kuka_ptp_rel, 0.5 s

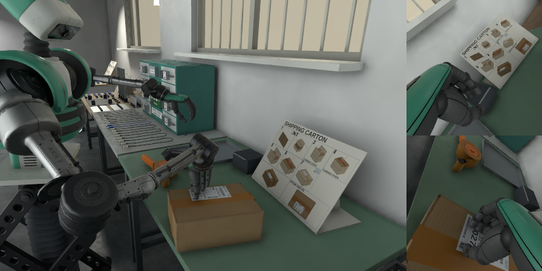R joints 41 43 -47 99 81 -69 -47, 448 -106 120, 1 0 -100, 12 99 0, 30, tips 14 24 124, 21 69 125, 4 70 125, -13 70 122, -27 72 109. L joints -6 84 0 124 62 -25 21, 492 267 268, 38 -18 -91, -83 38 -42, 16, tips 15 -31 124, 21 -62 126, 4 -62 125, -13 -63 121, -28 -65 109. Torso joints 322. Base. Camera 281 -880 574, 23 92 -31, 97 -23 1

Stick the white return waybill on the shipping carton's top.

R: PTP_REL {A1 3.24, A2 4.46, A3 4.44, A4 5.65, A5 5.00, A6 -6.04, A7 3.58}
R: GRIP(30.4)
L: PTP_REL {A1 0.06, A2 -0.04, A3 -0.07, A4 0.02, A5 -0.08, A6 -0.02, A7 0.03}
L: GRIP(16.6)
